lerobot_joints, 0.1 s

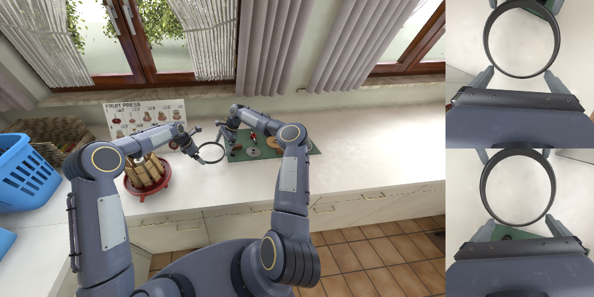R joints 22 60 39 54 -30 79 -89, 618 -193 61, -7 41 -91, 99 16 0, 110. L joints -13 59 12 65 -10 52 -57, 596 -58 59, 7 -40 -91, -99 -16 0, 110. Torso joints 582. Base. Head -17 46. Camera 51 -25 663, 66 -20 -72, -29 -96 0
{"right_j1.pos": 21.6, "right_j2.pos": 60.2, "right_j3.pos": 39.5, "right_j4.pos": 54.0, "right_j5.pos": -30.1, "right_j6.pos": 78.7, "right_j7.pos": -89.3, "right_grip.pos": 100, "left_j1.pos": -13.1, "left_j2.pos": 59.2, "left_j3.pos": 12.0, "left_j4.pos": 64.9, "left_j5.pos": -10.0, "left_j6.pos": 51.8, "left_j7.pos": -56.9, "left_grip.pos": 100, "t1.pos": 582.4, "forward.pos": 0.0, "left.pos": 0.0, "turn_left.pos": 0.0, "pan.pos": -17.0, "tilt.pos": 46.1}

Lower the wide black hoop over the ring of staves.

{"right_j1.pos": 21.4, "right_j2.pos": 59.7, "right_j3.pos": 39.9, "right_j4.pos": 53.9, "right_j5.pos": -29.4, "right_j6.pos": 79.0, "right_j7.pos": -88.8, "right_grip.pos": 100, "left_j1.pos": -13.4, "left_j2.pos": 58.8, "left_j3.pos": 12.4, "left_j4.pos": 64.5, "left_j5.pos": -9.5, "left_j6.pos": 52.4, "left_j7.pos": -56.6, "left_grip.pos": 100, "t1.pos": 582.5, "forward.pos": 0.0, "left.pos": -0.1, "turn_left.pos": 0.0, "pan.pos": -17.1, "tilt.pos": 46.1}
